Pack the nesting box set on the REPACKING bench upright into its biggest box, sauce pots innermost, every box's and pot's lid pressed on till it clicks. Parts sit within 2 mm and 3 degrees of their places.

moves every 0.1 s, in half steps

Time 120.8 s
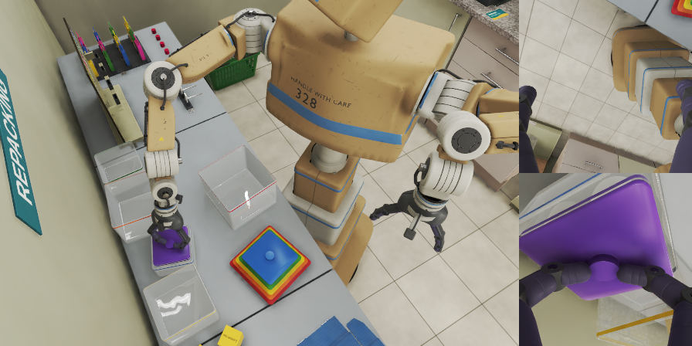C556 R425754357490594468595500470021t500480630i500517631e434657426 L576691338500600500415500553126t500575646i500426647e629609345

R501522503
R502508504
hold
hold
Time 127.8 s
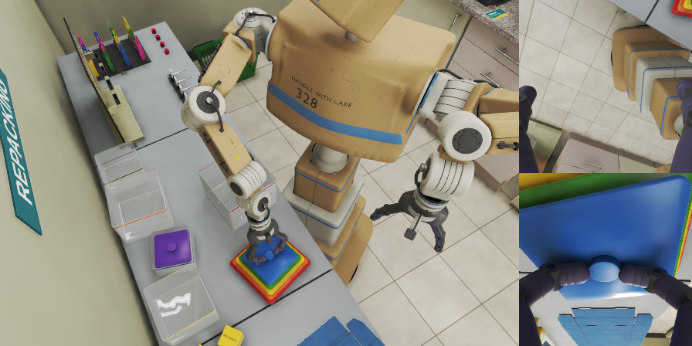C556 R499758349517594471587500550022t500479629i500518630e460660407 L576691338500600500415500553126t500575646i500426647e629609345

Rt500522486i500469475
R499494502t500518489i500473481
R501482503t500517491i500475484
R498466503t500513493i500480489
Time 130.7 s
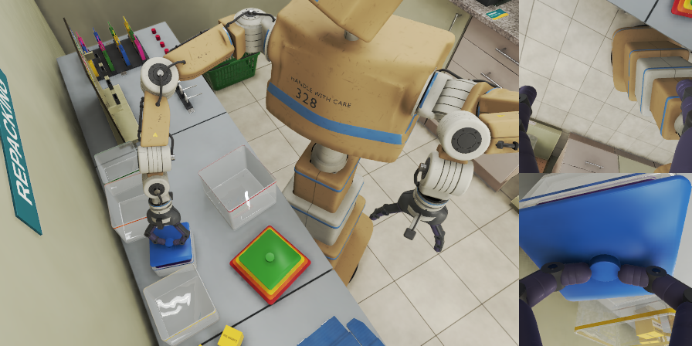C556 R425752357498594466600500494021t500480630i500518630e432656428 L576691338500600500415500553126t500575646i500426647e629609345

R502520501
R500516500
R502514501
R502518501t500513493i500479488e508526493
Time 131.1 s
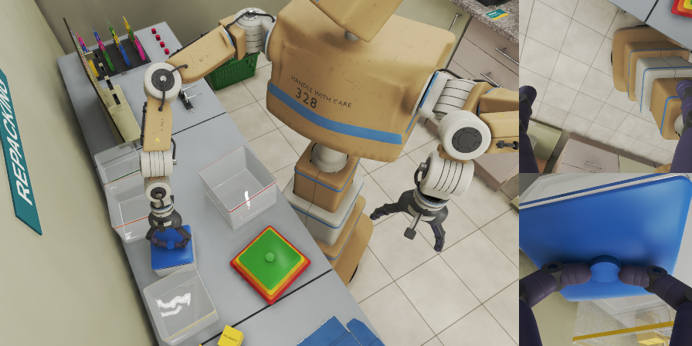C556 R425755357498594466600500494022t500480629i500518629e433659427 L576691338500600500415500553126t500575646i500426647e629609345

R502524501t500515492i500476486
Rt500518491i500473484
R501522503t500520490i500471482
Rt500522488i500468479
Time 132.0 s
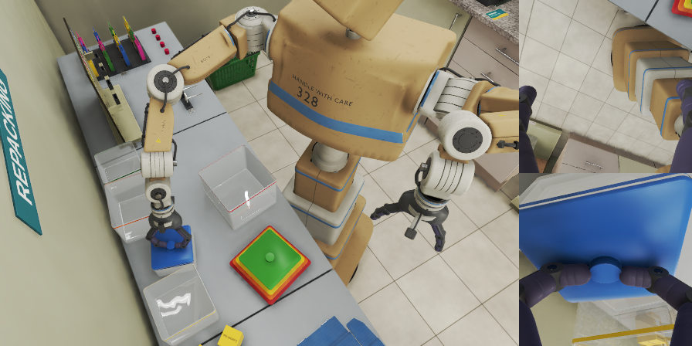C556 R425756356497594466600501494023t500480628i500519628e433661427 L576691338500600500415500553126t500575646i500426647e628609345

hold
hold
R501510503
R502496505
R502478505
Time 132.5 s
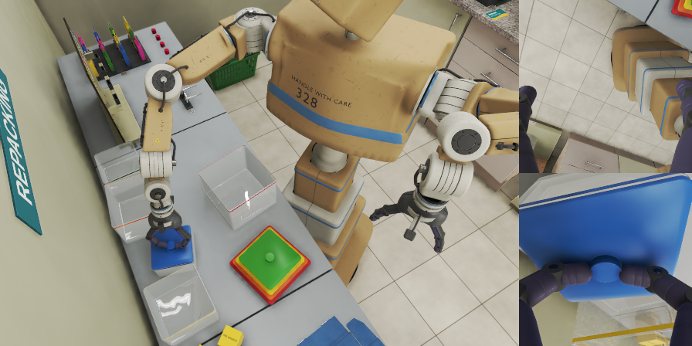C556 R425756357498594467600500494021t500481630i500519630e433660427 L575691337500600500415500553126t500575646i500426647e628609345

R502454505t500522486i500466475
R504420505
R505400507t500522484i500466473
R502388504
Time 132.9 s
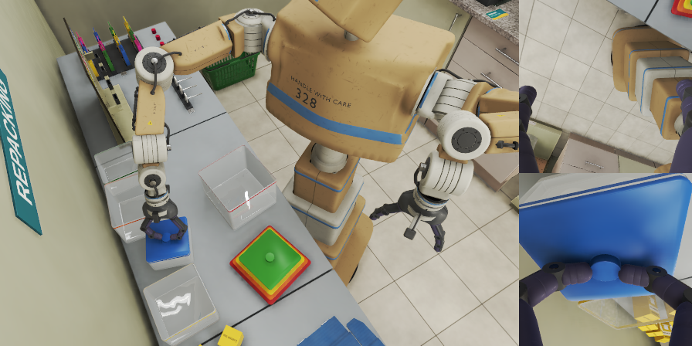C556 R425738357498594466600500494021t500481630i500519631e430650431 L576691338500600500415500553126t500575646i500426647e629609345

R501388503
R494394510502504501500e505434512
R487406523502508501500
R471430548500520500500
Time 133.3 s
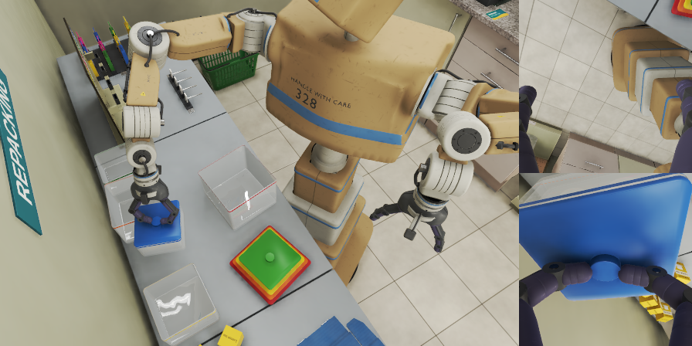C556 R422718360495594466599501489021t500481631i500518631e429637436 L576691338500600500415500553126t500575646i500426647e629609345

R454452568501532498500
R447468578501536498500
R444472579500536500500
R446474580500536500500
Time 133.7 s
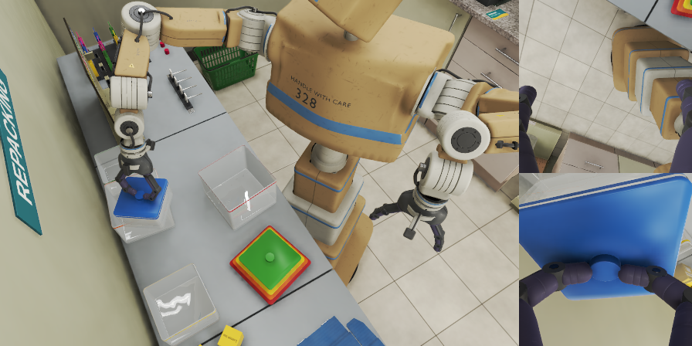C556 R410711377487594468593500463021t500481631i500518631e423633451 L575691338500600500415500553126t500575646i500426647e629609345

R447478578500536500500
R446486580500538500500e488496553
R446492580502538501500
R447496578502536501500
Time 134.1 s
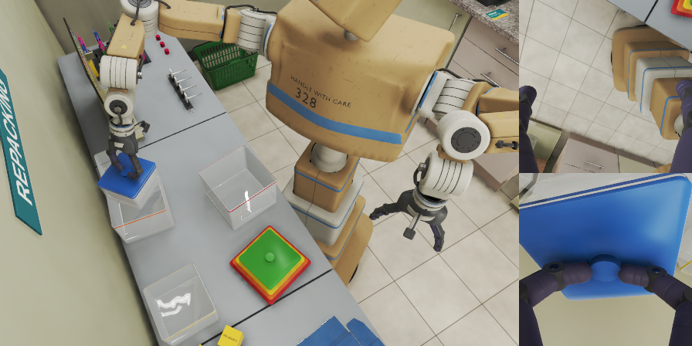C556 R397709394478594473579500438021t500481631i500518631e420633464 L575691338500600500415500553126t500575646i500426647e629609345

R447502578500536500500
R447508578500536500500
R447512578502536501500
R447518578502536501500
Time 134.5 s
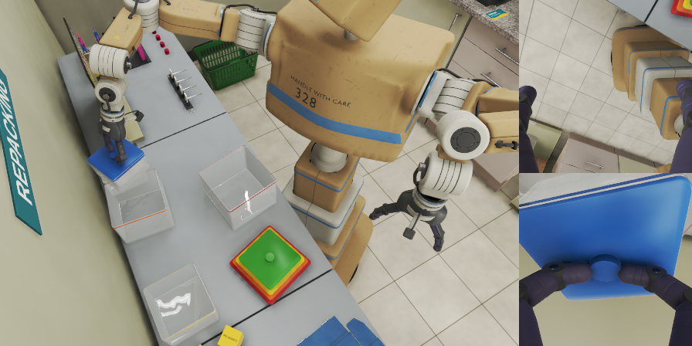C556 R384712412472594480559500419021t500481631i500518631e418637475 L575691338500600500415500553126t500575646i500426647e629609345

R447522578500538500500
R448526576500538500500e499516527
R448530576501536503500e500512521
R455536567501532503500
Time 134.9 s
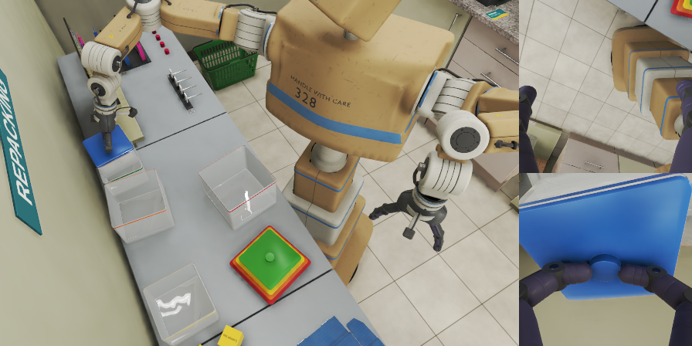C556 R372719429468594489534500406021t500481631i500518631e418641483 L575691338500600500415500553126t500575646i500426647e629609345

R463544557502528501500
R479542534500516500500e496528500
R494534515499506502500
R500518504
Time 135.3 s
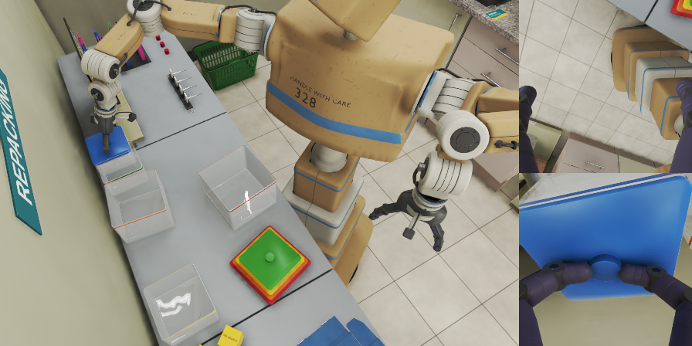C556 R367729435467594492524500403021t500481631i500518631e418646484 L575691338500600500415500553126t500575646i500426647e629609345

hold
hold
hold
hold
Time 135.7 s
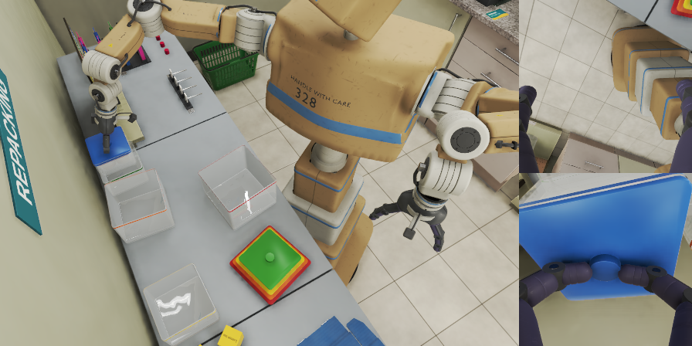C556 R367729435466594492524500403021t500481631i500518631e417647485 L575691338500600500415500553126t500575646i500426647e629609345

hold
R504494500
R507494499
hold
R504494500
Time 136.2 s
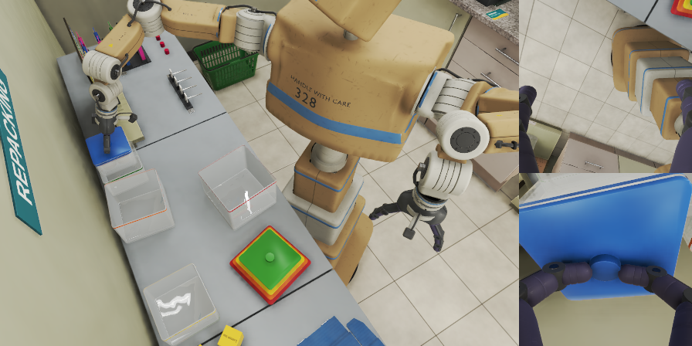C556 R368729435466594492524500403021t500481631i500518631e418647485 L575691338500600500415500553126t500575646i500426647e629609345

Rt500523482
hold
hold
hold
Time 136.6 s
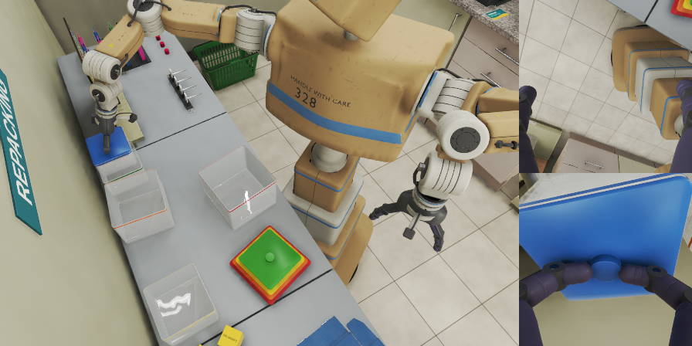C556 R368729435466594492524500403021t500481630i500519631e418647485 L575691338500600500415500553126t500575646i500426647e629609345

R503508499503500499500
R504522498
R505530498503502499500e496516482
R504530500e497522489
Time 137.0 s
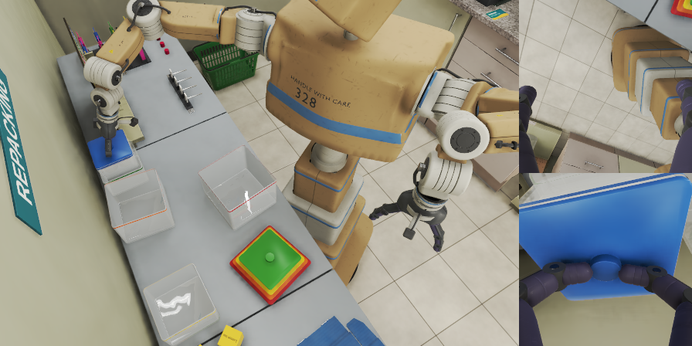C556 R368734434467594494523502403021t500481630i500519631e417648482 L575691338500600500415500553126t500575646i500426647e629609345

R503542502500500500500e496524486
R503552502e498518483
R504558500
R503554499
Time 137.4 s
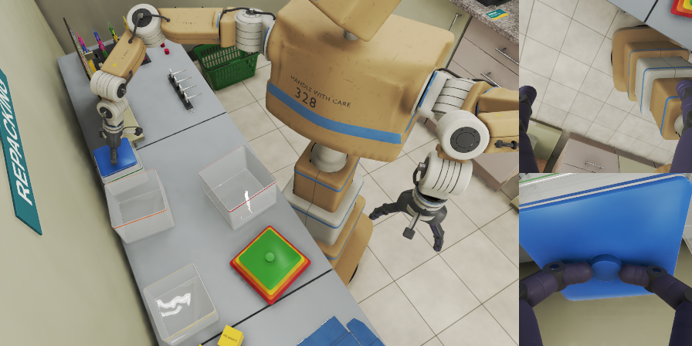C556 R368746434467594494523502403021t500481630i500519631e417653479 L575691338500600500415500553126t500575646i500426647e629609345

R503542502
R503526502
R503510502
hold
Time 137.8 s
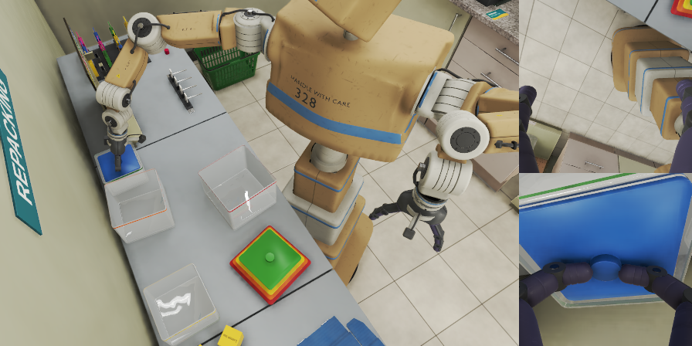C556 R368753434467594494523502403021t500481630i500519631e416657477 L575691338500600500415500553126t500575646i500426647e629609345

R503494502
hold
hold
R503498502t500521484i500468475
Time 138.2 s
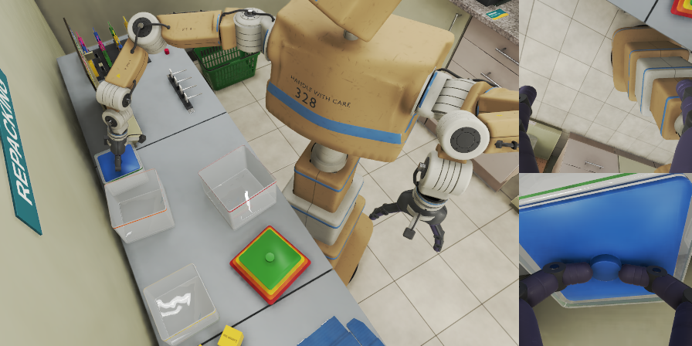C556 R368753434467594494523502403021t500481630i500519631e416656477 L575691338500600500415500553126t500575646i500426647e629609345

R503500502497500501500t500518487i500472480
R503500502t500515490i500476485
R503500502t500513491i500479487
Rt500512492i500480488
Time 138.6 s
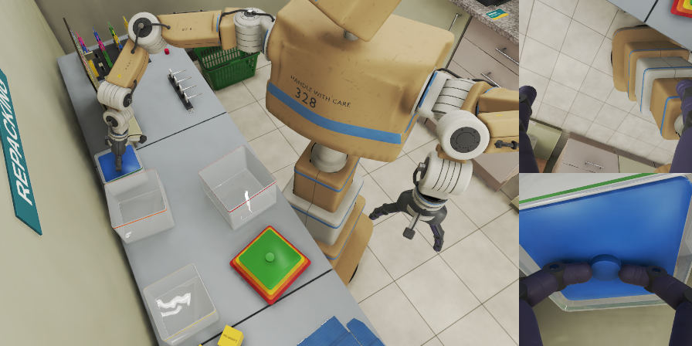C556 R368754435467594493523501403021t500481630i500519631e417657478 L575691338500600500415500553126t500575646i500426647e629609345

Rt500511493i500482489
hold
Ri500481489
R502498501t500510495i500485492
Rt500503498i500494498
Rt500499500i500501500
Rt500497500i500503500
R503496502t500496500i500504500
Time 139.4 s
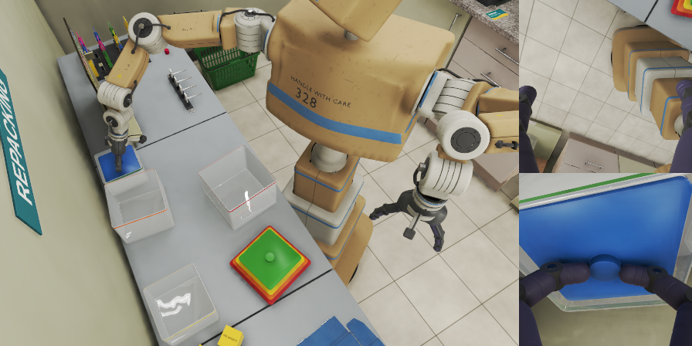C556 R368754434467594493523501403024t500478630i500519630e416657478 L575691338500600500415500553126t500575646i500426647e629609345

hold
hold
Ri500502500
hold
hold
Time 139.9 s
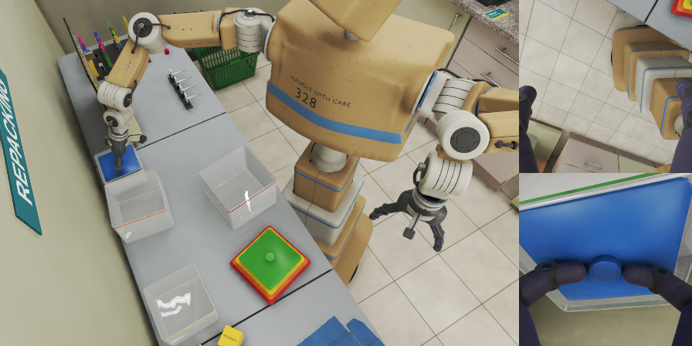C556 R368754435467594493523501403031t500475630i500523630e417657478 L575691338500600500415500553126t500575646i500426647e629609345

R503492499
R502488501
R502488501t500501500
hold
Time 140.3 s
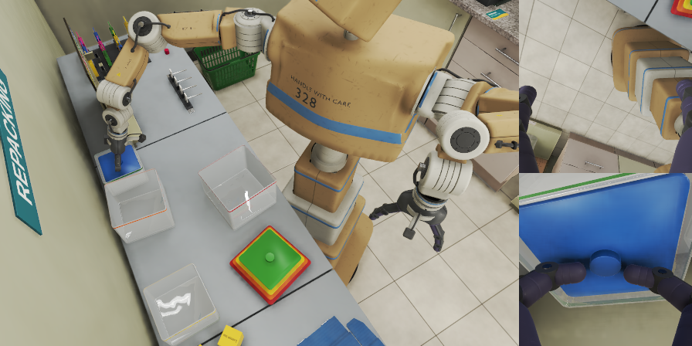C556 R368753435467594493523501403031t500476630i500523630e416657478 L575691338500600500415500553126t500575646i500426647e629609345

Rt500501500i500499500
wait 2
R503478502t500496500i500504500
R504458500500498500500
R514440492500496500500i500504500
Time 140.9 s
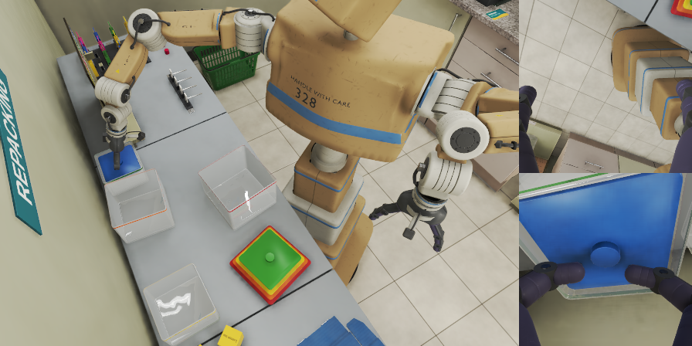C556 R368749435467594492524501403035t500474630i500525631e417655480 L575691338500600500415500553126t500575646i500426647e629609345

R525434480500492500500
R548452460499482502500
R570474441501474503500
R582484429501470503500e499486469
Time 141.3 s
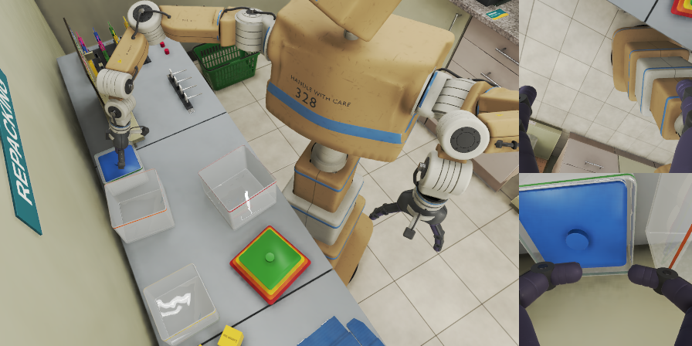C556 R378739426467594488536501407038t500472630i500527631e417651481 L575691338500600500415500553126t500575646i500426647e629609345

R583488427499468502500
R584490428497468501500
R584492433497468501500
R584494433497468501500
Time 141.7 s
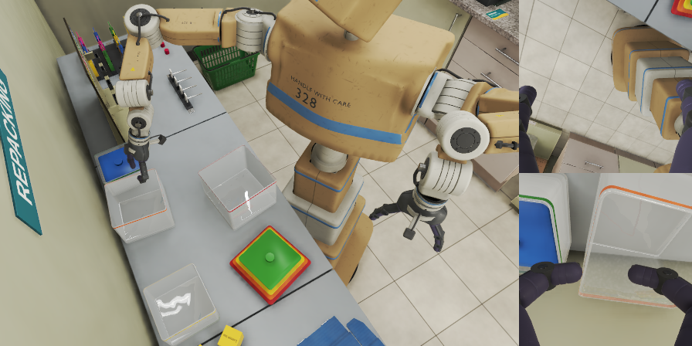C556 R396738410469593479558501418038t500472630i500527631e416650473 L575691338500600500415500553126t500575646i500426647e629609345

R583494434497468501500e503492446
R587496436499468502500e506490444
R589496436499468502500e509498436
R588496437497468501500e511500440
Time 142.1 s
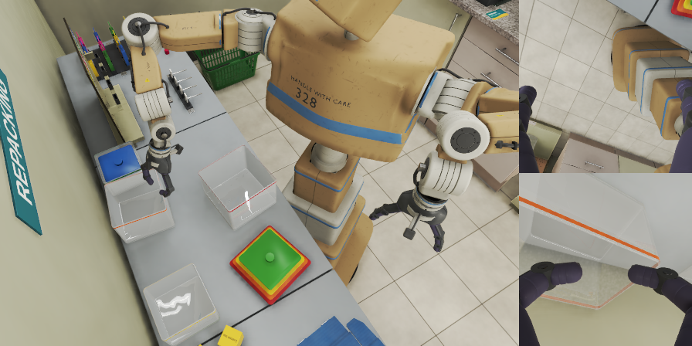C556 R415737395474592471576501435038t500472630i500527631e418648461 L575691338500600500415500553126t500575646i500426647e629609345

R591498441497468501500e515500437
R590500443496468500500e518500436
R593502442496468500500
R592502447497468501500
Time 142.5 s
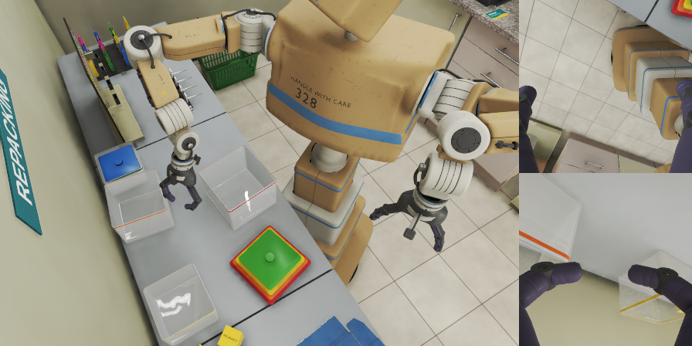C556 R434738381481591464589501455038t500472630i500527631e422648447 L576691338500600500415500553126t500575646i500426647e629609345

R594504448497468501500
R596504449496468500500
R597506451496468500500e535510437
R596508453497468501500e543506440
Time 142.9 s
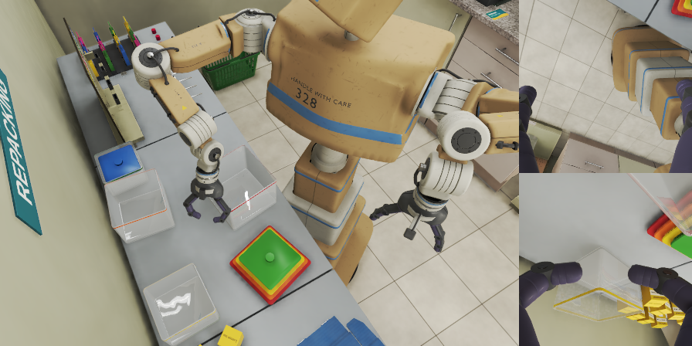C556 R456739369490590458598500478038t500472630i500527631e429650433 L576691338500600500415500553126t500575646i500426647e629609345

R595508455497468501500
R599510455496468500500
R597510458497468498500
R597510458497468498500
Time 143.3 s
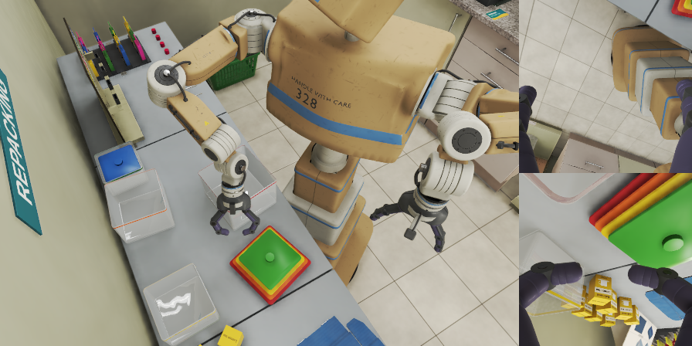C556 R477742359501590456600500502038t500472630i500527631e439654420 L576691338500600500415500553126t500575646i500426647e629609345

R594512459496468500500e556514454
R585522463496472500500
R571532471497478498500
R547536483497486498500
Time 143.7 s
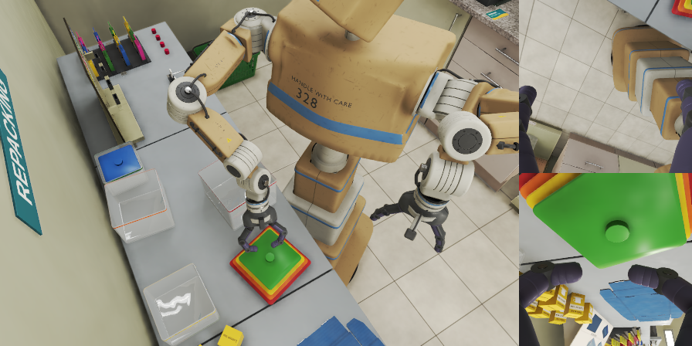C556 R497748350511589455597500523038t500472630i500527631e451659411 L576691338500600500415500553126t500575646i500426647e629609345

R515532494498494499500
R501520503
hold
hold
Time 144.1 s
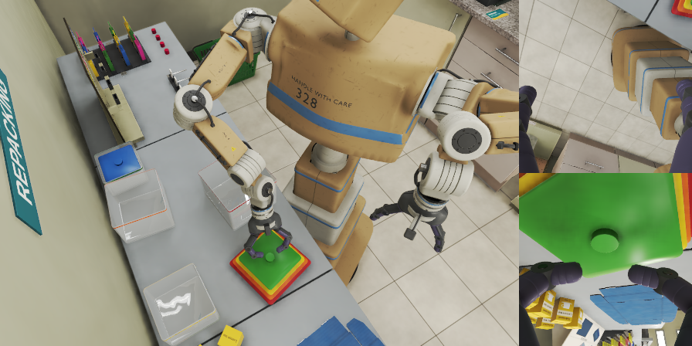C556 R499753349512588455597500526038t500472630i500527631e453663411 L576691338500600500415500553126t500575646i500426647e629609345

hold
hold
hold
R496498502
R495498504
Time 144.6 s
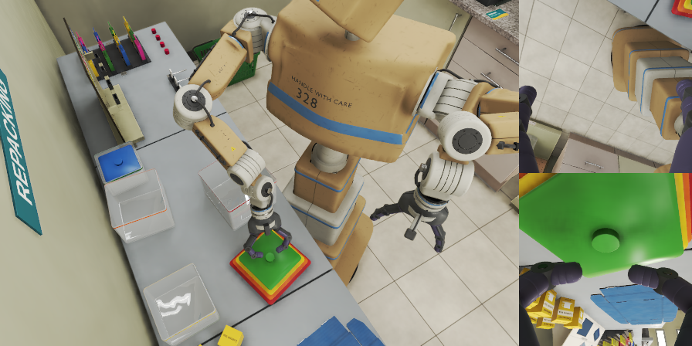C556 R499753349512588455597500526038t500472630i500527631e453663411 L576691338500600500415500553126t500575646i500426647e629609345

hold
hold
hold
R499508502
R499520502
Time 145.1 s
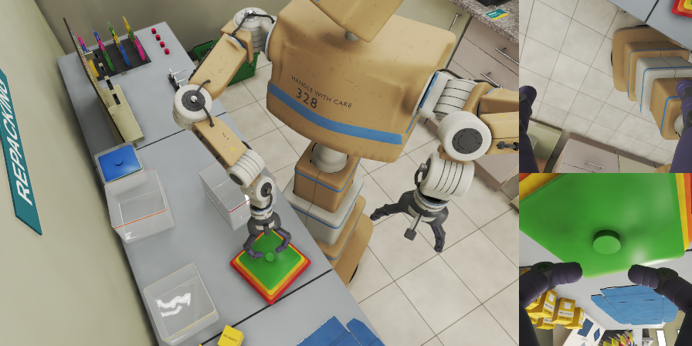C556 R498754349512588455597500526038t500472630i500527631e453663411 L576691338500600500415500553126t500575646i500426647e629609345

R501526503
R499528502
R499522502
R500516504
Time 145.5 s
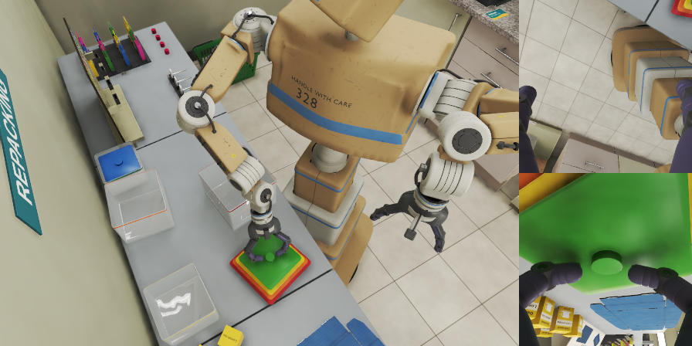C556 R498760349512588455597500526038t500472630i500527631e454668411 L576691338500600500415500553126t500575646i500426647e629609345

R500508504
hold
hold
Rt500506500i500496500
hold
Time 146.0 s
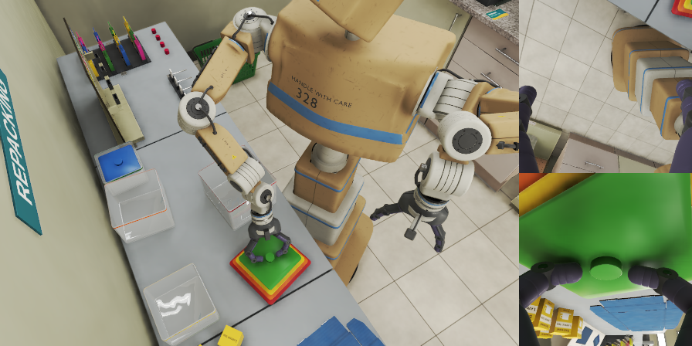C556 R499761349512588455597500526036t500474630i500526630e454669411 L576691338500600500415500553126t500575646i500426647e629609345

hold
Rt500502500i500496500
Ri500496501
Rt500502501i500496501
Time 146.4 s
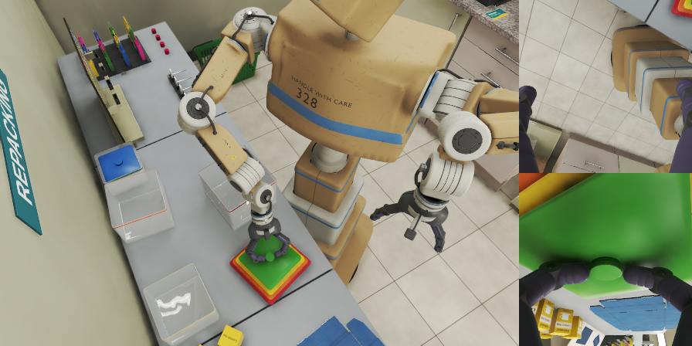C556 R499761349512588455597500526027t500478630i500522630e454669411 L576691338500600500415500553126t500575646i500426647e629609345

Rt500502501i500496501
Rt500503500i500495500
Rt500502498i500494497
Rt500511493i500481489
Rt500519487i500470478
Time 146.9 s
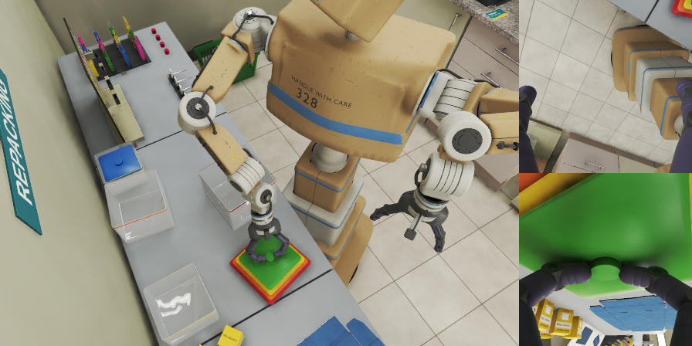C556 R499761349512588455597500526022t500480629i500519630e454669411 L576691338500600500415500553126t500575646i500426647e629609345

Rt500520487i500470478
R498494503
R498482503t500521486i500468476
R499464502t500519487i500469478
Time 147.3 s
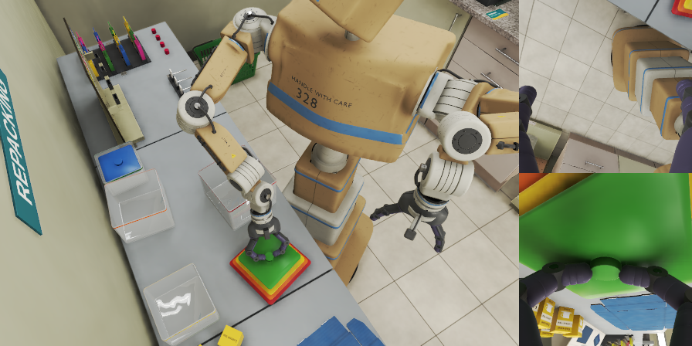C556 R498759349512588455597500526021t500481630i500519630e454668411 L576691338500600500415500553126t500575646i500426647e629609345

R501438503t500516490i500474483e493456496
R500414504t500513492i500478487e490436497
R492402509500504500500t500510494i500483491
R479402516500508500500t500512492i500479488
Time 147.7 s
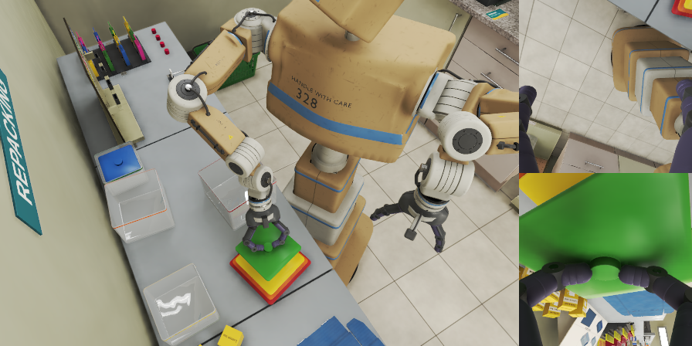C556 R497740350511588454597500524021t500481630i500519630e451656412 L576691338500600500415500553126t500575646i500426647e629609345

R457420531500516500500t500515491i500476485
R436440544500526500500t500517489i500473482
R421464554500532500500t500519487i500471478
R417488557502534501500t500521485i500468475e456486542
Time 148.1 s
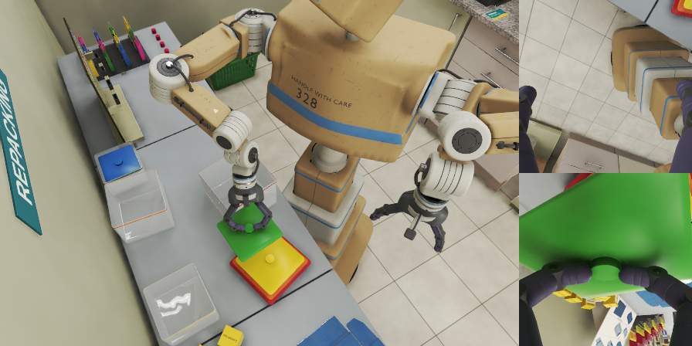C556 R483730359502588452600500504021t500481629i500519630e441647419 L576691338500600500415500553126t500575646i500426647e629609345

R415498560502536501500e460488542
R414500559500538500500t500523484i500466474e457494547
R415502560500536500500e458500550
R415502560502536501500e463498548
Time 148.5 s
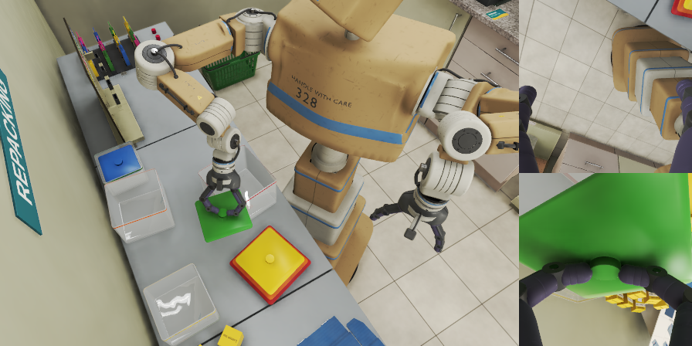C556 R463731372489588454597500477021t500481630i500519630e432645430 L576691338500600500415500553126t500575646i500426647e629609345

R415502560502536501500t500521486i500469478e467496550
R417500557500536500500t500518489i500473483e469498551
R416500558500536500500t500515491i500477486e469498558
R416500558500536500500t500511494i500482490
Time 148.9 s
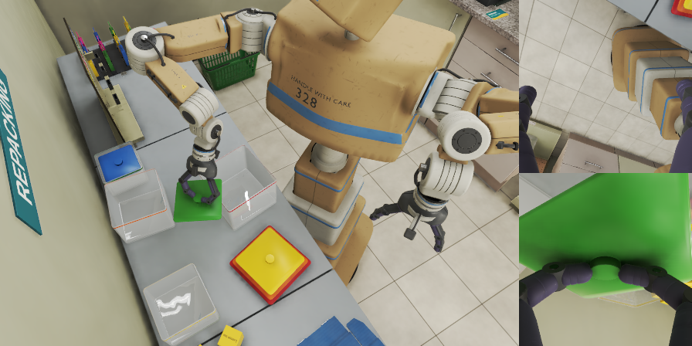C556 R444731385477588458587499451021t500481630i500519631e424644442 L576691338500600500415500553126t500575646i500426647e629609345

R415502560502536501500
R416500558502536501500
R416500558500536500500
R415500557500536500500
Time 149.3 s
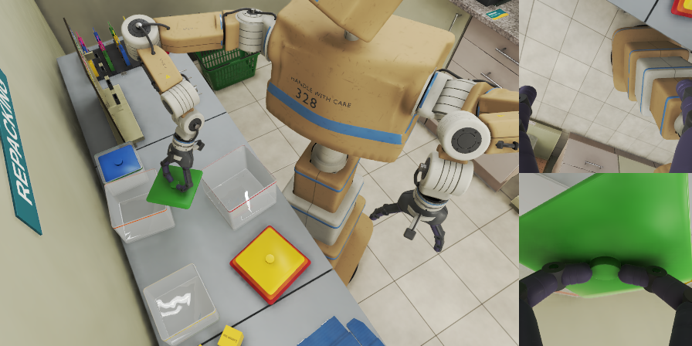C556 R425732397467588466571499429021t500481630i500518631e419646457 L576691338500600500415500553126t500575646i500426647e629609345

R417500557502534501500e490502554
R416500558502536501500e493500549
R418498555499536502500t500513493i500480489
R418500555499534502500t500512494i500482490
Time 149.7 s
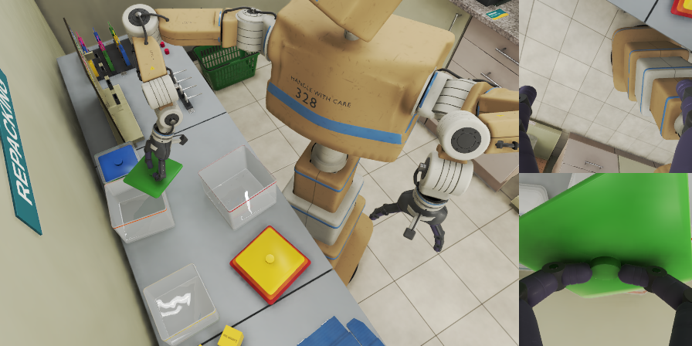C556 R406732410460588476549499413021t500481630i500518631e417647470 L575691338500600500415500553126t500575646i500426647e629609345

R415500557502536501500
R415500557502536501500
R418498555499536502500t500513492i500480488
R418498555499536502500t500515491i500477486e503498520
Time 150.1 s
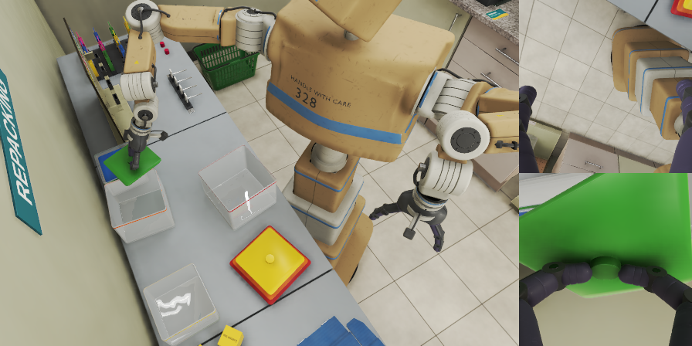C556 R387733423455589489524499403021t500481630i500518631e417649479 L575691338500600500415500553126t500575646i500426647e629609345

R417500557501536503500t500518489i500474483
R418506555502534501500t500520487i500471479
R435526546500528500500t500522485i500468476
R452546532499522502500t500524483i500466473
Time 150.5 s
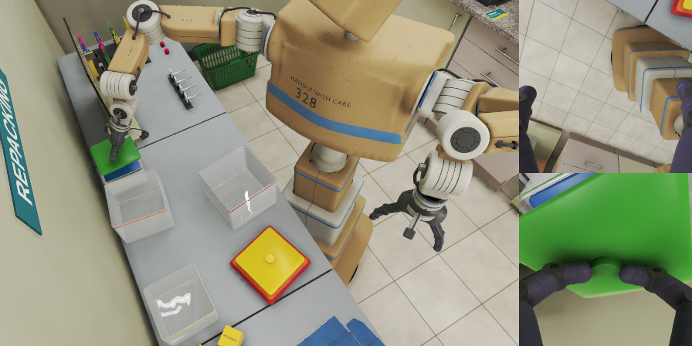C556 R370738434454589500500500400021t500481630i500519631e417650480 L575691338500600500415500553126t500575646i500426647e629609345

R474546517501512503500
R492536507
R502518501
Rt500522484i500467475
